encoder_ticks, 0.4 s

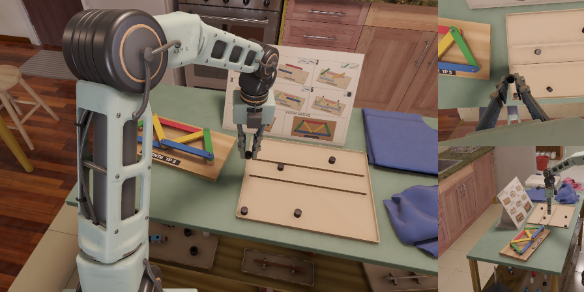R joints 4 25 -32 101 15 58 -41, 451 -229 125, 0 0 -100, 0 -100 0, 18. Torso joints 271. Base. Camera -128 -148 748, 69 0 -72, 0 -100 0
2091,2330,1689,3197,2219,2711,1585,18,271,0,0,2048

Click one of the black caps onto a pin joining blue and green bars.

1995,2328,1730,3204,2202,2699,1669,0,270,0,0,2048
